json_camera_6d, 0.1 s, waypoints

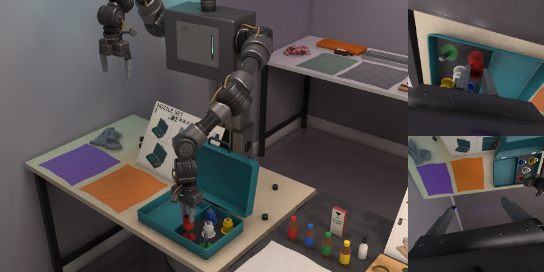R -323 -237 1897, 2 88 47, 81 26 -52, 110. L -58 292 1847, 2 88 47, -75 -30 59, 26. Base. Camera 1230, -2 -88 -47
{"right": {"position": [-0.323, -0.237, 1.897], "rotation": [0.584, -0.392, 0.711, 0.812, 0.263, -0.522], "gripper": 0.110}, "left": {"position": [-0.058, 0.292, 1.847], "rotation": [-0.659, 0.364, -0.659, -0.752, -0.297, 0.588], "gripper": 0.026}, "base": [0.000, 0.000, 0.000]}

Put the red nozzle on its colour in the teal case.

{"right": {"position": [-0.323, -0.237, 1.897], "rotation": [0.584, -0.391, 0.711, 0.812, 0.263, -0.522], "gripper": 0.110}, "left": {"position": [-0.058, 0.300, 1.852], "rotation": [-0.658, 0.361, -0.660, -0.753, -0.306, 0.583], "gripper": 0.019}, "base": [0.000, 0.000, 0.000]}
